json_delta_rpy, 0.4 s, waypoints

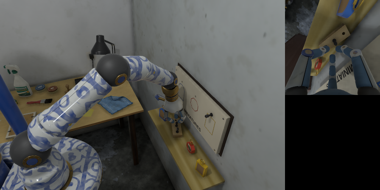R 565 322 86, 19 5 -98, 93 31 19, 20, tips 0 -18 146, 15 9 147, -16 9 147. Base. Camera 395 -403 820, 1 79 -62, 100 -5 -4

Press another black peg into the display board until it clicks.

{"arm": {"position": {"x": -2.6, "y": 9.6, "z": -10.9}, "rotation": {"roll": -1.6, "pitch": 5.3, "yaw": -0.1}, "thumb": {"thumb_x": 0.0, "thumb_y": 0.3, "thumb_z": 0.1}, "index": {"index_x": 0.1, "index_y": 0.1, "index_z": 0.0}, "middle": {"middle_x": 0.1, "middle_y": -0.1, "middle_z": 0.0}}}
